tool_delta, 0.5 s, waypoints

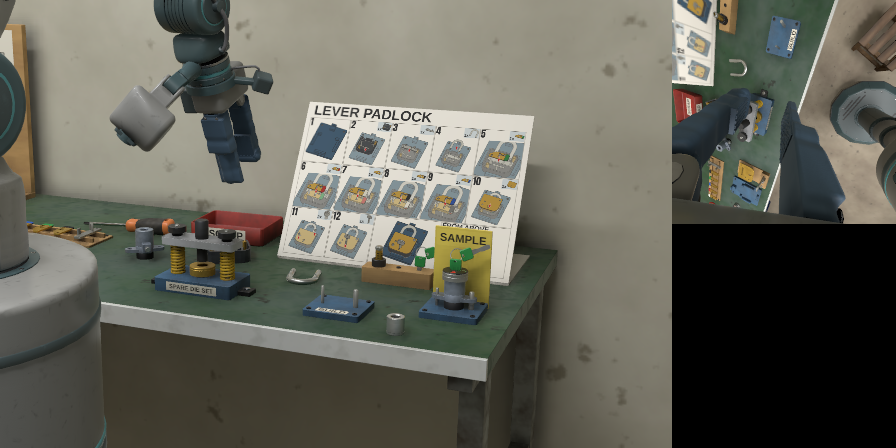R -143 292 1439, 18 95 26, -36 31 -88, 42. Base. Camera 518, 0 25 97, 100 -1 0

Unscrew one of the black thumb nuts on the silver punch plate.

R500500500500500501500 B590539524
